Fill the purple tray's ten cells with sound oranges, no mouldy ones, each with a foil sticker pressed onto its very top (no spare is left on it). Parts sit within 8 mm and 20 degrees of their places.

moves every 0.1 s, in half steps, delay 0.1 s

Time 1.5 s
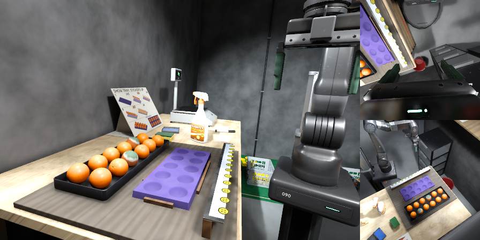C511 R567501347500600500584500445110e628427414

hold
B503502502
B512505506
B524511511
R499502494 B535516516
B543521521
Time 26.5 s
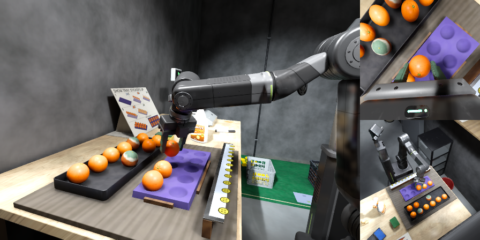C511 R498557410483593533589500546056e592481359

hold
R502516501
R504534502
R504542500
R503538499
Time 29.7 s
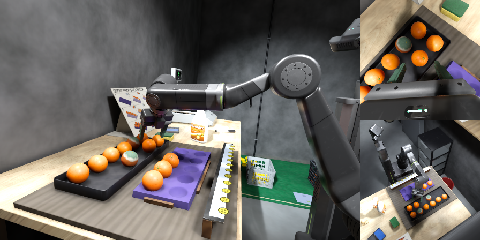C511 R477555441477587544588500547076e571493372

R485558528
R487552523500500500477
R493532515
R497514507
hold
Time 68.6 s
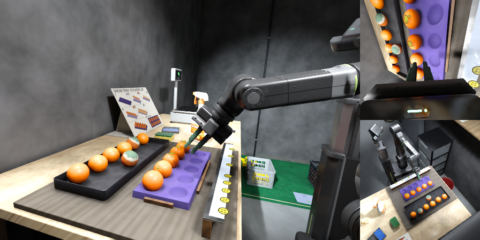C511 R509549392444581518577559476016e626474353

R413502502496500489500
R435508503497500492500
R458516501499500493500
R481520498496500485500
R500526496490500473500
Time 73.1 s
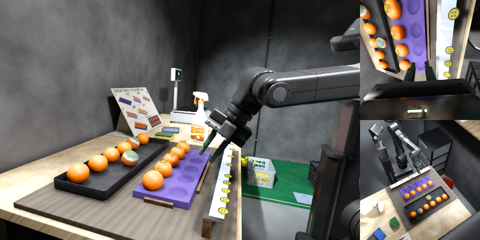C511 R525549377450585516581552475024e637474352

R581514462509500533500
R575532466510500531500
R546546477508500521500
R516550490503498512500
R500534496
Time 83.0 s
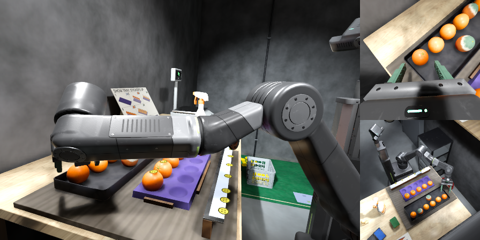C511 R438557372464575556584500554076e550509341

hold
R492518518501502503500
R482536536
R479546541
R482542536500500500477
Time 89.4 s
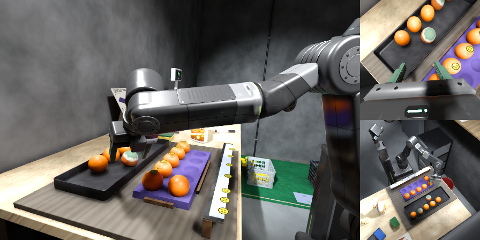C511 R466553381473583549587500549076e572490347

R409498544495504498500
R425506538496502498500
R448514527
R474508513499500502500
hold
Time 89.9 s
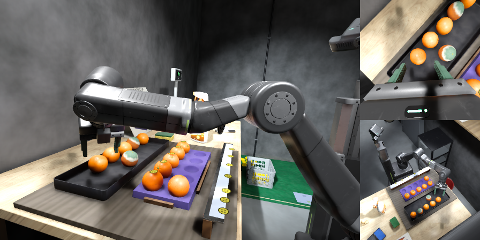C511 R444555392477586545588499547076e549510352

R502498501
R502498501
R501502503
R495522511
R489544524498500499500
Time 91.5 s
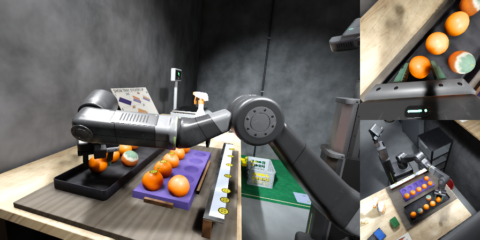C511 R439568399477587544588500547056e543516355

R504438500
R516416499
R530414496500502500500
R560436490
R586468485500504500500
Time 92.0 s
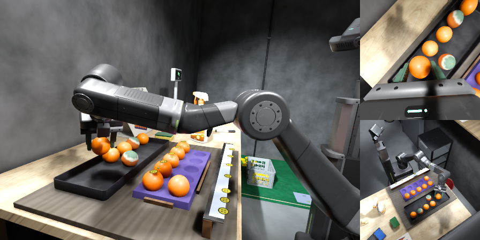C511 R444551398477587544589500546056e546513355

R602486483
R605496482500504500500
R603498481
R603498481501504498500
R604498484499506497500
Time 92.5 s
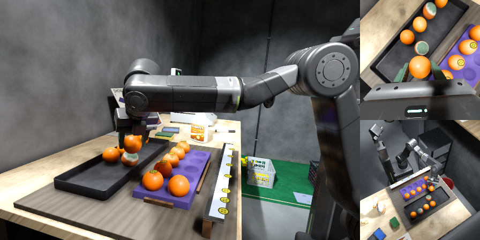C511 R471549393478586545590500543056e572490353

R602498483498506499500
R602498483
R603500481500504500500
R601508482
R591518484
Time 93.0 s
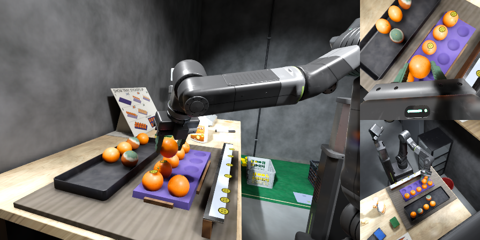C511 R499549389480586546592500540056e597479351

R561532491501502498500
R531542494
R510530498
R503508499
hold
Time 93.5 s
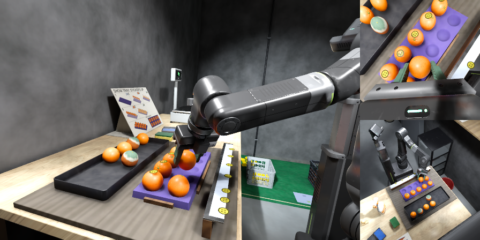C511 R510557387481586547592500539056e607476351

hold
R503516499
R503536499
R503542499
R503538499
R503530499
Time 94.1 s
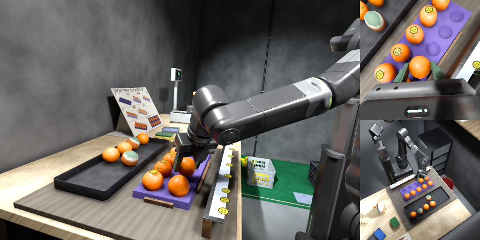C511 R510563387481586547592499539056e605477351

R503520499500500500514
R503508499
hold
hold
hold
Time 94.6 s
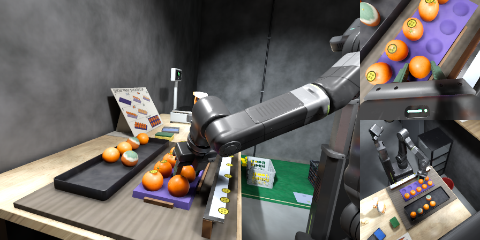C511 R510568387481586547592499539056e603477351

hold
hold
hold
R507472485
R508444473
R488430477497498501500
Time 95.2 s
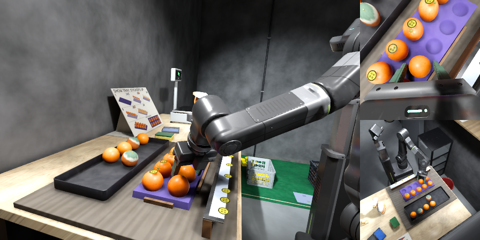C511 R510566386481586547592499539070e604477351

R459434492498496499506
R429456516498496499500
R412482534498494499500
R404496546496492498500
R403498548496492498500
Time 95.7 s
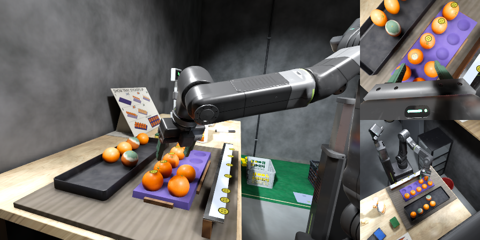C511 R497553387480587544591500542076e597479351

R405496549498492499500
R406496547497490501500
R406496547497490501500
R406498547498492499500
R404500546498492499500
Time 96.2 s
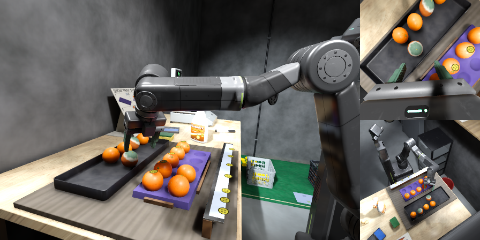C511 R470552400478589539587500549076e572490356

R409502544497492501500
R428508537
R449514525
R473510512502498501500
hold
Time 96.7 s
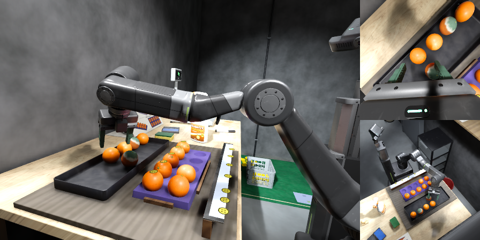C511 R449554411477590537585500553076e550509362

hold
hold
R496524509
R489550519
R485560524
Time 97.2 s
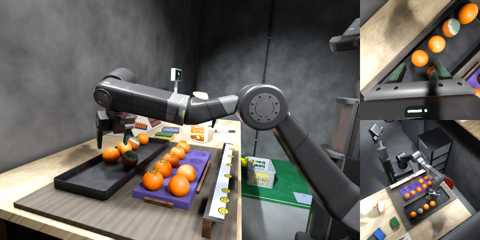C511 R447556412476590537584500554076e549511363

R486550520499500502477
R492534512
R499514506
hold
hold
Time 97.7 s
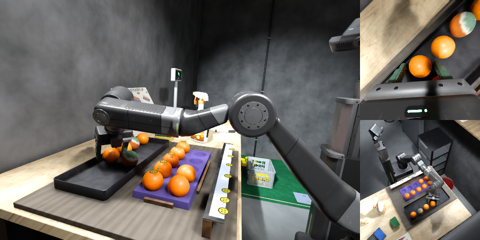C511 R444568417476590537584500554070e545515366

hold
hold
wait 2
R503468499
R503438499
R514416498
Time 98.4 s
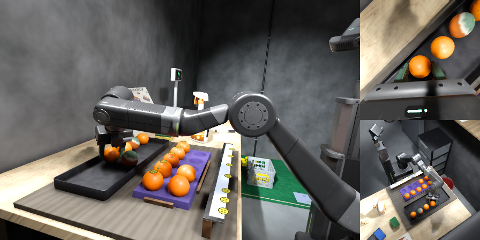C511 R444566417476590537584500554056e545515366

R531414494
R562436489498502499500
R589468484498504499500
R605488482498504499500
R606496480497504497500
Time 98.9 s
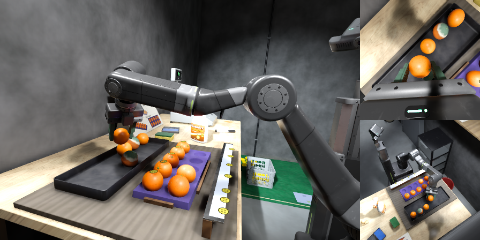C511 R456549415477590536585501553056e557502364

R605500482497504497500
R603500481497504497500
R606498480496504498500
R606498480496506498500
R605498482497504497500
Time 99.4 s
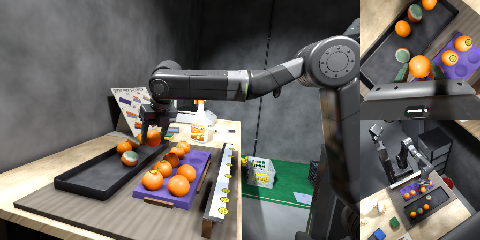C511 R484549410479591535587501550056e583484360

R603500481497504497500
R601506480
R593516483498502499500
R562534489499502497500
R529544494499502497500
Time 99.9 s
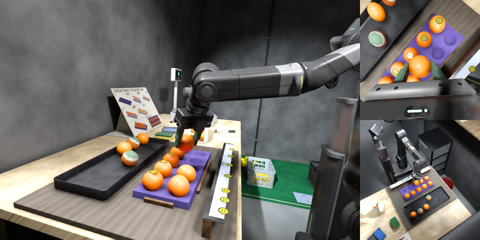C511 R512551405481592533588501547056e607476356

R509530495
hold
hold
hold
R501516498
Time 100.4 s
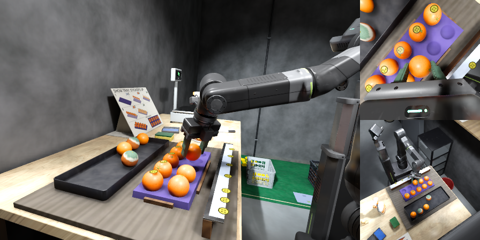C511 R516557404482593533589500546056e609476356

R501534498
R501540498
R503538499
R503528499
R503518499500500500514
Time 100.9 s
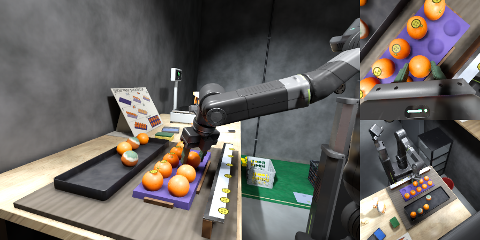C511 R515565404483593533589500546056e606477356

R501508498
hold
hold
hold
hold
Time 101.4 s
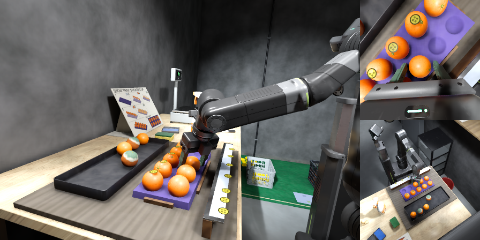C511 R515568404483593533589500546070e605477356

hold
hold
R507472490
R508442482
R491426485502500501500
R462430496502500501506
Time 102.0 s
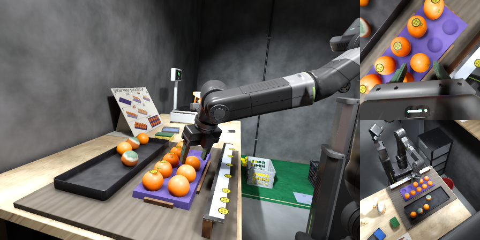C511 R516560402482593533589500546070e608476356

R433456516504500502500
R414482533505500502500
R404496542505500502500
R403498544507500503500
R406500543506500505500
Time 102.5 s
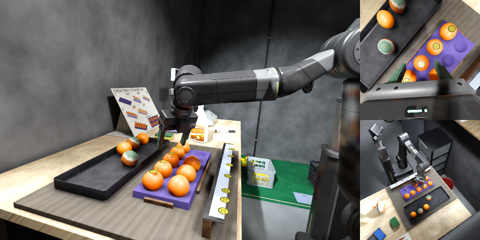C511 R495552409481591537589500546076e594480358

R408500543506500505500
R406498543506500505500
R406500543507500503500
R406502543507498503500
R410504542506498505500
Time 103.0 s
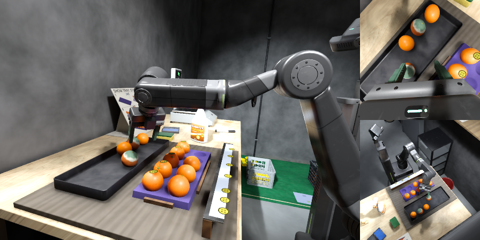C511 R469552421479588542589499546076e570492364

R428510533
R451516521
R476510509502500501500
R495502502
hold
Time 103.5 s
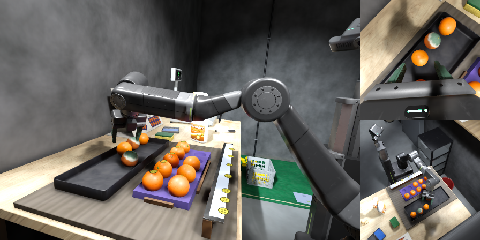C511 R454555428477587544588499547076e553506368

hold
R495522511501500503500
R487546523
R487556529
R488550527500500500477
